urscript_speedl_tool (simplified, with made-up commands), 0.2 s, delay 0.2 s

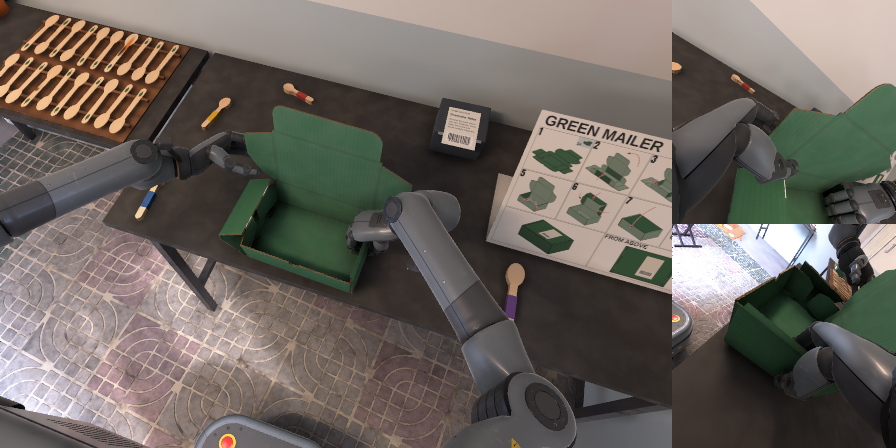R 69 854 393, 1 100 0, -95 1 32, 3, tips 16 39 122, 25 59 123, 6 58 124, -14 58 121. L -158 742 543, 93 26 -25, -22 -16 -96, 30, tips 17 -23 124, 26 -70 125, 6 -70 125, -15 -70 121. Base. Camera 1659, 0 88 47, 100 0 0

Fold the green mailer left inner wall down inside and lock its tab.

right: speedl(in_tool([0.003, 0.010, 0.022, 0.10, 0.01, 0.06]), a=5)
right: rq_move(255)
right: set_thumb([-0.002, -0.020, 0.008])
right: set_index([0.000, 0.019, 0.005])
right: set_middle([0.000, 0.013, 0.002])
right: set_ring([0.000, 0.000, 0.000])
left: speedl(in_tool([-0.027, -0.022, 0.060, -0.30, -0.04, 0.10]), a=5)
left: rq_move(175)
left: set_thumb([0.000, 0.000, 0.000])
left: set_index([0.000, 0.000, 0.000])
left: set_middle([0.000, 0.000, 0.000])
left: set_ring([0.001, -0.005, 0.000])
set_base([0.000, 0.000, 0.00])
